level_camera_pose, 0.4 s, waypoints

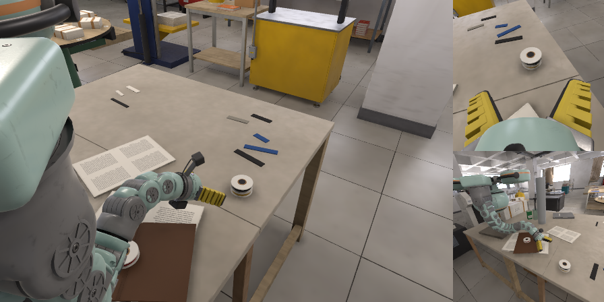R -44 564 595, 56 58 60, 73 0 -68, 87. Camera 666, 1 59 80, 100 -2 0
R489641399556558560573500432087

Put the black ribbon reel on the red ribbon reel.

R513646419552558563577500437087
